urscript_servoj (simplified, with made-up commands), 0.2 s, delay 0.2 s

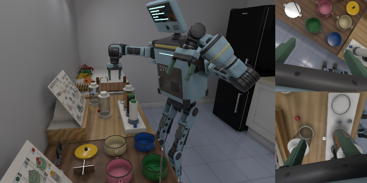R joints 103 59 -87 118 -89 94 -24, 401 -280 279, 1 -1 -100, -99 12 -1, 70. L joints 80 71 -27 122 -93 110 -138, 396 392 456, 44 -1 -90, 0 -100 1, 110. Torso joints 501. Base. Camera 984 965 654, -51 -79 -33, -84 54 1
right: servoj([1.7904, 1.0384, -1.5143, 2.0606, -1.5476, 1.6349, -0.4233])
right: rq_move(93)
left: servoj([1.3895, 1.2452, -0.4761, 2.1237, -1.6305, 1.9260, -2.4105])
left: rq_move(0)
set_torso([0.501])
set_base([0.000, 0.000, 0.0000])

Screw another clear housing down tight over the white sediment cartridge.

right: servoj([1.7589, 0.7991, -1.5618, 1.7344, -1.6007, 1.5678, -0.6458])
left: servoj([1.3934, 1.2457, -0.4731, 2.1239, -1.6277, 1.9278, -2.4103])
set_torso([0.500])
set_base([0.000, 0.000, 0.0001])
